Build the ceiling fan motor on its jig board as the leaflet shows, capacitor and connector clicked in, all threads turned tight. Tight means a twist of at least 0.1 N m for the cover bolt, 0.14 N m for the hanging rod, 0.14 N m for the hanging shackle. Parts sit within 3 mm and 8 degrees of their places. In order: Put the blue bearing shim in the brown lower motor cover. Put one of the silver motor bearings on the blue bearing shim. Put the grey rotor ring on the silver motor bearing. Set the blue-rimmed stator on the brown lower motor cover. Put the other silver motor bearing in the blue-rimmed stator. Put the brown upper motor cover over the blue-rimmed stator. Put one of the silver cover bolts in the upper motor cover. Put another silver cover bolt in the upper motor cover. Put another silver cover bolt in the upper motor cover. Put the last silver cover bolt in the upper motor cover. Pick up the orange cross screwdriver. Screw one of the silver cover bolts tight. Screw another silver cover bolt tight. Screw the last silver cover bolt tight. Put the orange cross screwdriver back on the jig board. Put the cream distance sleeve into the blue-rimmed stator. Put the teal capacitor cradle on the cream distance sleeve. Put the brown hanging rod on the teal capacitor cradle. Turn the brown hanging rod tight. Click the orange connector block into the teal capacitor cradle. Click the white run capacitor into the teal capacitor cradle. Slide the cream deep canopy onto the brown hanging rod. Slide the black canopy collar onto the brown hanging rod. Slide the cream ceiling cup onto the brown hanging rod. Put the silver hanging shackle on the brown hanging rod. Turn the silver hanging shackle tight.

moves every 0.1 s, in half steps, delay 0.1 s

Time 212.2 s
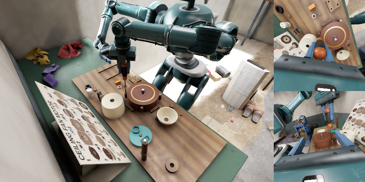C545 R474617433564500423423500436100e457580537 L485613397499600500600501491029e552555362

hold
L500496500
L500492500
L500492500
hold
L500498500
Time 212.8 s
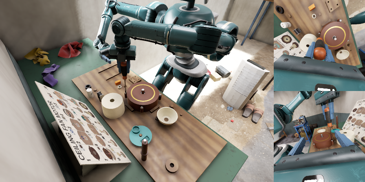C545 R474617433564500423423500436100e457579537 L485612397499600500600501490029e552554362

hold
L500496500
L500482500
L500468500500498500500
L502462500500486500500
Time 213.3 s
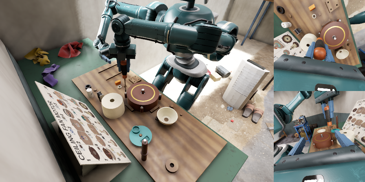C545 R474617433564500423423500436100e457579537 L485609396499600500600501490029e552554362

L510464500500470500500
L530472498502440500500
L550478496502414500500e546462488
L566484494502402498500e558456486
